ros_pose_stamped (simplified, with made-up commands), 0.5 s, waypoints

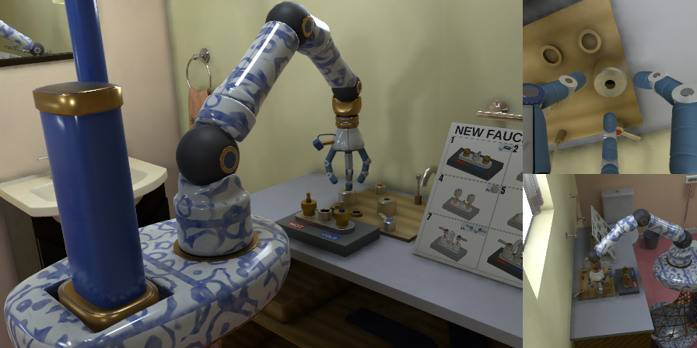R 594 107 74, 0 0 -100, 75 66 0, 62, tips 0 -39 146, 34 19 146, -34 19 146. Base. Camera -497 -747 539, 64 70 -30, 72 -69 -7
pose: {position: {x: 0.5945, y: 0.1066, z: 0.0742}, orientation: {x: -0.412, y: -0.911, z: 0.000, w: 0.002}}
gripper: {position: 0.0615}
thumb: {thumb_x: 0.0000, thumb_y: -0.0387, thumb_z: 0.1464}
index: {index_x: 0.0338, index_y: 0.0191, index_z: 0.1464}
middle: {middle_x: -0.0336, middle_y: 0.0193, middle_z: 0.1463}
base: {forward: 0.0000, left: 0.0000, turn_left: 0.000}

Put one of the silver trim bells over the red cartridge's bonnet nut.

pose: {position: {x: 0.5918, y: 0.1077, z: 0.0572}, orientation: {x: -0.413, y: -0.911, z: 0.001, w: 0.002}}
gripper: {position: 0.0558}
thumb: {thumb_x: 0.0000, thumb_y: -0.0377, thumb_z: 0.1464}
index: {index_x: 0.0328, index_y: 0.0191, index_z: 0.1464}
middle: {middle_x: -0.0326, middle_y: 0.0193, middle_z: 0.1462}
base: {forward: 0.0000, left: 0.0001, turn_left: 0.000}
